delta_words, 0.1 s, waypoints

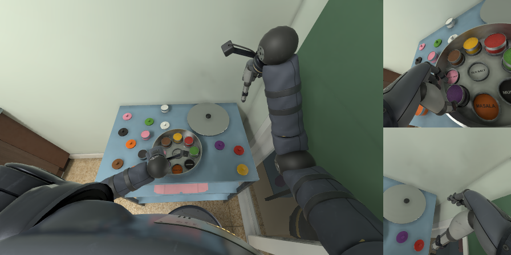R 194 347 418, 0 100 0, 27 0 96, 96, tips 15 -12 123, 21 106 124, 4 106 125, -13 107 122, -28 104 102. L -140 659 266, 0 100 0, 42 0 -91, 33, tips 15 -13 124, 15 -79 126, 6 -44 68, -10 -41 60, -22 -40 54. Base. Camera 719, 0 82 57, 100 0 0

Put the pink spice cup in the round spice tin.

R down 1 away 1 L left 50 up 30 away 70 tipaway 0 open 4t500503500i500496500m500501505r500500504l500500503 B500500500
